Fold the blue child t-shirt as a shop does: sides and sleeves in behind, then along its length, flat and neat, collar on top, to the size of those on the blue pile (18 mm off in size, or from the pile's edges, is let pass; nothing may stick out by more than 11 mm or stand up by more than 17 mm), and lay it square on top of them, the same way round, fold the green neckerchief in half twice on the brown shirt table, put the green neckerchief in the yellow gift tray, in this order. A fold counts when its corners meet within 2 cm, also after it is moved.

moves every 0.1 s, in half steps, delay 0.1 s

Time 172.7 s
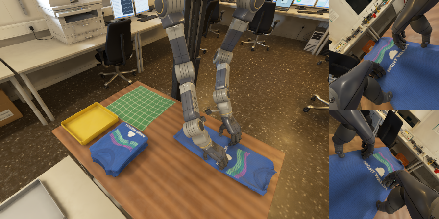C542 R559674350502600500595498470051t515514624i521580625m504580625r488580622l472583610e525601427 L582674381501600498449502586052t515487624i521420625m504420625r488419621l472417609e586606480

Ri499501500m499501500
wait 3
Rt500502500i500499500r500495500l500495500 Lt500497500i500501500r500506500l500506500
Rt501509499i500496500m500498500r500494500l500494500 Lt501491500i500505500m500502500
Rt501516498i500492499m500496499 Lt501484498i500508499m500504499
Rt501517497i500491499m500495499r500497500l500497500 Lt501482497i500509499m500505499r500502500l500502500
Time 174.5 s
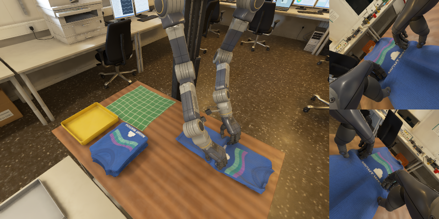C542 R559674350503600500595497469034t515523624i521571625m504573625r488573622l472575610e525601427 L582674381501600498449502586033t515476624i521428625m504427625r488427621l472425609e586606480

Lt500507500i500497500
Rt500496501i501503501m500502501 Lt500506500m500499500
Ri501503501 Li500497500
Rt500501500i500501500m500501500r500495500l500495500 Lt501500500i500499500r500505500l500505500
Rt500510498i500496499m500497499r500494500l500494500 Lt501491499i500503500m500502500
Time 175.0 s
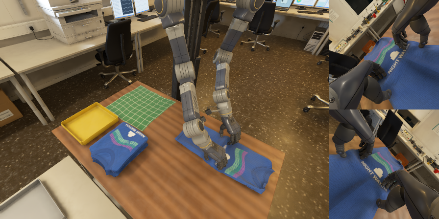C542 R559674350502600500595498469039t515519625i521573625m504574625r488573622l472575610e525601427 L582674381501600498449502586039t515481624i521427625m504427625r488427621l472425609e586606480

Rt501516497i500492499m500495499 Lt501484497i500507499m500504499
Rt501517496i500491498m500495499 Lt502483497i500508499m500505499r500502500
Rt501510498i500493499m500496500r500498500l501498500 Li500507499r500502500l501502500
Rt500502500i500497500r500496500l501497500 Lt500497500m500503500r500503500l501503500
Rt500497502l500497500 Lt499501501i500503500r500504500l500504500
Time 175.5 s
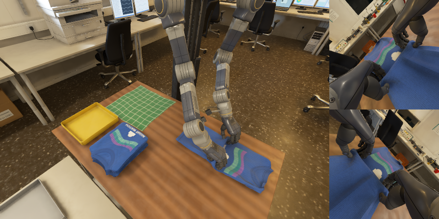C542 R559675350503600500595497470016t516536621i521566624m504568624r488567622l473569610e525601427 L582674380501600498449502586017t516464621i521433624m504432624r488433621l473431609e586606480

Rt499496502i500500501r500499500l500499500 Lt499503502i500501501m500502501
Rt499491502i500501501m500500501r500503500l500502500 Li500501500r500503500l500503500
Lt500496499i500505499m500503500l500503500
Rt500496501i500499500m500499501r500500499l500500499 Lt500495499m500504500r500503500
Rt500502500m500501500r500496500l500496500 Lt501491497i500507498m500505499l500502500
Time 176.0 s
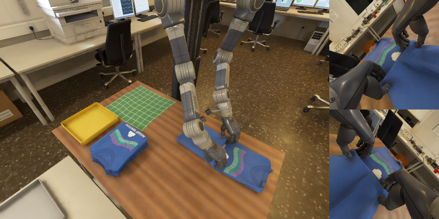C542 R559674350503600500595497469024t515528624i521566625m504568625r488567622l473569609e525601427 L582674381501600498449502586014t516464622i521436624m504435624r488437621l472436609e586606480

Rt501509498i500496499m500499499l500496500 Li500506499
Rt501515496i500493498m500497499r500497500 Lt500496499r500502500l500502500
Rt501515496i499492498
Lt500495499i499505499m500502500
Ri499495499m500498500r500498500l500498500 Lt500494498i499505499m500503500r500501500l500501500
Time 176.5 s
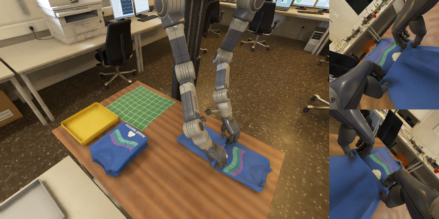C542 R559675350503600500595497470007t516541621i521562624m504565624r488563621l472565609e525601427 L582674381501600498449502586007t516461621i521439624m504438624r488440621l472438609e586606480

Rt500505499i500494499m500497500 Lt500493498i499506499r500502500l500502500
R497504504500500502500r500498500l500498500 Lm500503500
Rt501506498i500494499m500497500r500498500l500498500 Lt501493498i500506499r500502500
Rt501507498i500493499m500497500r500498500l500498500 Li500507498m501504499l501502500
Ri500493498r500498500l500498500 Lt501492497r500502500
Ri500492498m500497499r500498500l500498500 Li500507498
Rt500508497m500496499r500498500l500498500 Ll500501500
Ri499492498
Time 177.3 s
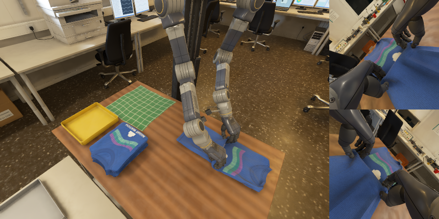C542 R559674350502600499595497470004t516542622i521560625m504561624r488557622l472559609e525601427 L582674381501600498449502586004t516459622i521440625m504440624r488444622l473442609e586606480

Lm500504499
Rr500499500l500499500 Lt500491497i499507498
Rt501509496 Lr500501500
hold
Li500508498l500501500
Rm500497499 Lm500504499
hold
Lt500490497r500501500
Rt501509497 Lm500504499
Li499508497l500501500
Lt500489496i499509497m500505498r500501500
Ri500492497m501496499r500499500
Ri500491497 Lr500501500
hold
R497500504t500510496 L501502504
R497494504500498502500 L503494505502498500500
R498482502 L504482503
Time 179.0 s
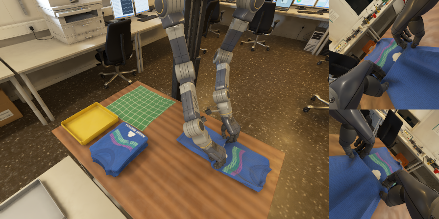C542 R559674350502600500595498470003t516542622i521560625m504561624r488556622l472558609e525601428 L582674381501600498449502586004t516459623i521441625m504441625r488446622l472444609e586606480

R500470500 L504472503
R502462500l500499500 L504464503t501489496
R502458500 L504458503
R502454498 L506454501
R505452497e512496498 L506452499e494498501
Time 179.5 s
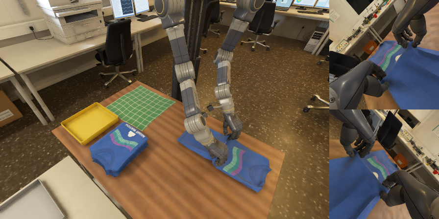C542 R559665350502600499595498470003t516542622i522560625m504560624r488556622l472558609e525602429 L583665380501600498449502586003t516460623i521441625m504441625r488446622l472444609e588606481

R507444495500500498500 L509446495498500498500e490498500
R509436493 L509438495
R509432491500500498500 L513432494498500500500
R511430492498500498500 L513430494498500500500
R511432492499500496500 L515432492496500497500
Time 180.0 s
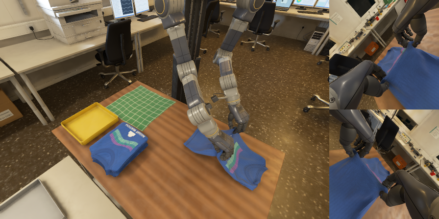C542 R561649347503600499595497470003t516542622i522560625m504560624r488556622l472557609e528600428 L586649379502600497449503586003t516459623i521441625m504441625r488446622l472444609e586606480

R513434492 L513434492
R513434492498500498500 L513436494498500498500
R511436492499500496500 L513436494496500497500
R511438492499502496500 L513436492e472490483
R511438492499504496500 L516438490496500497500e469488479
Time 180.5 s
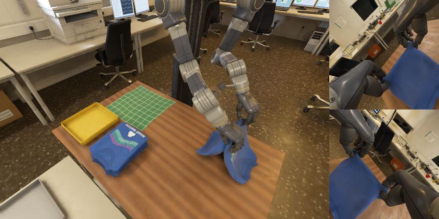C542 R565631345507600498595493470003t516542622i522560625m504560624r488556622l472557609e531597424 L590631376504600494449507586003t516459623i521441625m504441625r488446622l472444609e580604476

R511438492499504496500 L516440490494502497500
R511440494499504496500 L516442490494502497500
R511446494499504496500e521484485 L515446492496502497500l500501500
R511450496499506496500e520484489 L515450492496504497500
R509456497499508496500 L515456492494506497500
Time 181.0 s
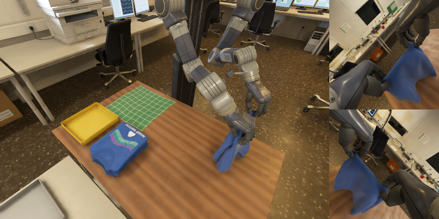C542 R568616342511599496594489466003t516542622i522560625m504560624r488556622l472557609e536594421 L594615373506599491451511586003t516459623i521440625m504441625r488446622l472444609e575602470

R506458499497510495500 L516458490494508497500
R504462501497514495500 L518462489494510497500
R502464502499518496500 L520462487494514497500
R501466506499520496500 L520466487494518499500
R501468508497522495500 L520468487496520499500
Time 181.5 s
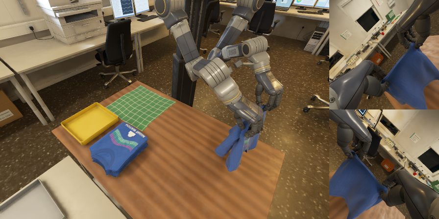C542 R570605342514599493588484455003t516542622i522560625m504560624r488556622l472557609e538593422 L599605369507599485460516590003t516459623i521440625m504441625r488446622l472445609e574600465

R498470510497524495500 L521470485494522499500
R498474510497524495500 L519474485494522497500
R500478510499520496500 L516478486496520497500
R498484510498518498500 L514482488496518499500
R499488508498518498500 L512488490496518501500e501492478
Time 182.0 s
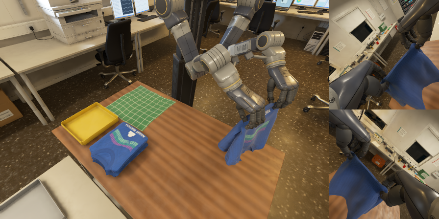C542 R570598343516598488577480439003t515542622i522560625m504560624r488556622l472557609e538595427 L603598365505598481477520595003t517459623i521440625m504442625r488446622l472445609e575598459

R499490508498516498500 L510492489496516499500
R498492510498516500500 L510492489496514499500r500501500
R498494510496516499500 L507492491496516499500
R500494510496514497500 L507494491496514499500
R500494510498512498500 L507494491496512499500
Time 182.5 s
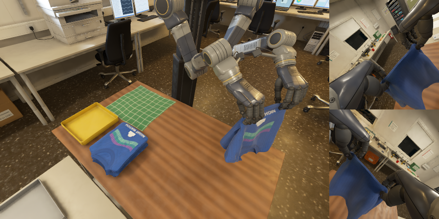C542 R570596345515597483565477427003t515542622i522560625m504560624r488556622l472557609e537598433 L606596361502597477494523597003t517459623i521440625m504442625r488447622l472445609e577596453

R499496508498510500500e506500511 L505494495498510502500
R499496504498506500500e507498509 L504496499500506502500
L502498500500504500500
R499498504500502500500 Lm500504499
hold
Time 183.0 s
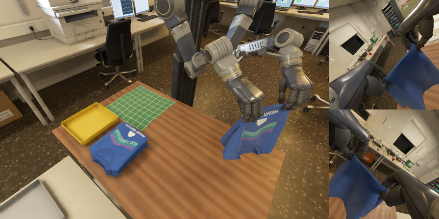C542 R570595346515597481560476424003t515542622i522560625m504560624r488556622l472557609e538598435 L607595359500597476501524597003t517459623i521440625m504442625r488447622l472445609e578595451

hold
Li500510497m501504498
Lt500489496
hold
hold
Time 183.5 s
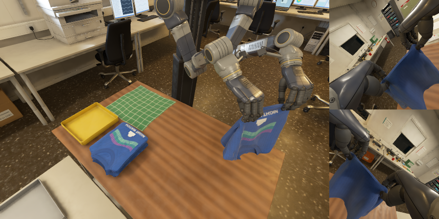C542 R570595346515597481559476423003t515542622i522560625m504560624r488556622l472557609e538598436 L607595359500597476500524597003t518459623i521441625m504442625r488447622l472445609e578595451

Lm500505499
B500500497
Lm500505498 B500500493
Lt499488496i499510497r500501500l500501500 B500500488
B500499484
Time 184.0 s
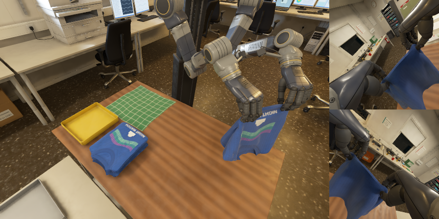C542 R568595346515597480558476423003t515542622i522560625m504560624r488556622l472557609e537598436 L605595358499597476502524597002t518459623i521441625m504443625r488447622l472445609e577595450

Lt499487495 B500499479
Li499511496m500505498r500501500l500501500 B500499475
B501499470
B501498466
B500498462
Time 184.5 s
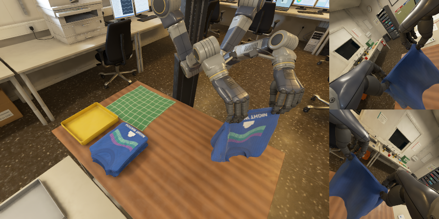C542 R556595344513597479552476418003t515542622i522560625m504560624r488556622l472557609e533598436 L594595354498597476510524597002t518459623i520441626m504443625r488448622l472446609e574595448

L500500502 B500498459
B500498455
B501498451
B501498447
B501497443
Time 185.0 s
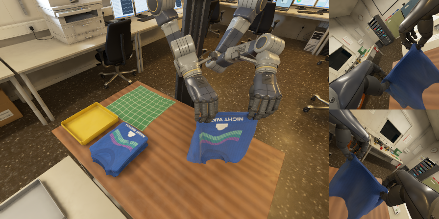C542 R531595344509597478538476411002t515542622i522559625m504560624r488556622l472557609e524598439 L571595347494597477525524594002t518459623i520441626m504443625r488448622l472446609e566595444

B500497440
B500497437
B500497434
B501497431
B501497429
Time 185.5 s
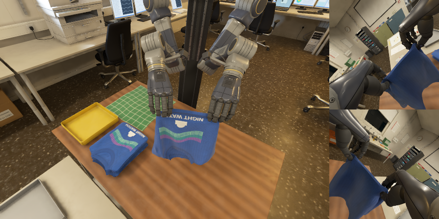C542 R494595352503597476514476404002t514542622i522559625m504560624r488556622l472557609e509598447 L533595345488597479549524584002t518459623i520441626m504443625r488448622l472446609e552595439

B501496426
B500496424
B500496422
B500497420
R501498504 B501496418
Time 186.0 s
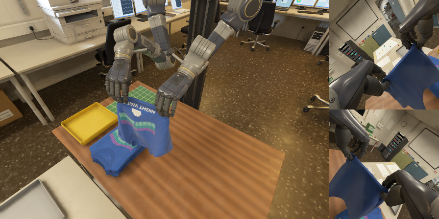C542 R455595372496597476486476404002t514543622i522559625m504560624r488556622l472557609e497598459 L491595354483597484571524567002t518459623i520441626m504443625r488448622l472446609e536595439

B501496417
B501496416
B500496415
B500496414
B501496413
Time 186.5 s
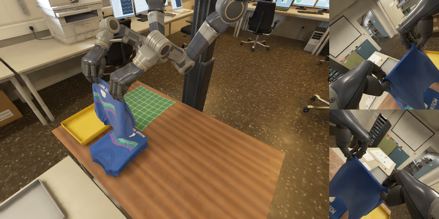C542 R422596406489597478456476414002t514543622i522559625m504560624r488556622l472557609e489598475 L450596378478597490588524541002t518459623i520441626m504443625r488448622l472446609e519595444

B501496413
B500496414
B500496414
B501496414
B501496415
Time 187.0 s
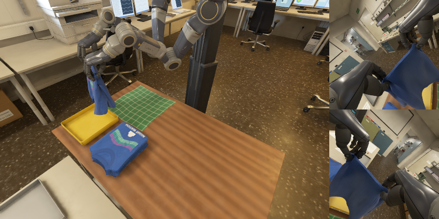C542 R401595451482597483430476433002t514543622i522559625m504560624r488556622l472557609e486598494 L417595415476597498597524510002t519459623i520441626m504443625r488448622l472446609e505595455

B500496416
B500496417
B501497418
B501497420
B501496422
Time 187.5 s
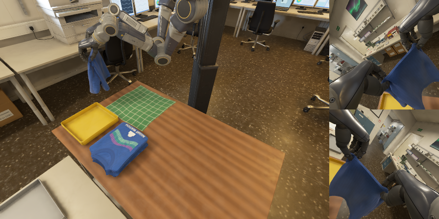C542 R395595498478597489413476458002t514543622i522559625m504560624r488556622l472557609e489598511 L399595458477597505595524479001t519459623i520441626m504443625r488448622l472446609e495595469

B500496424
B500497426
B500497428
B501497431
B501497434
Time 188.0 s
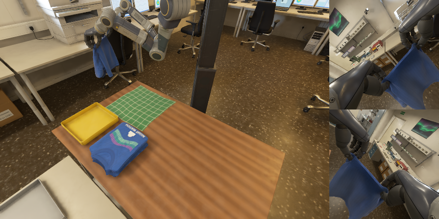C542 R402595540476597496404476484002t514543622i522559625m504560624r488556622l472557609e497598526 L396595500479597512585524453001t519459623i520441626m504443625r488448622l472446609e490595483

B501497437
B500497440
B500497444
B500498447
B501498451
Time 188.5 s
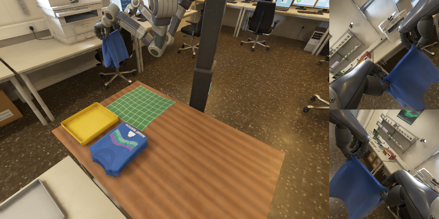C542 R417595571476597502403476507002t514543621i522559625m504560624r488556622l472557609e506598535 L401595534482597516572524435001t519459623i520441626m504443625r488448622l472446609e490595495

B501498455
B500498459
B500498462
B500498466
B501499471
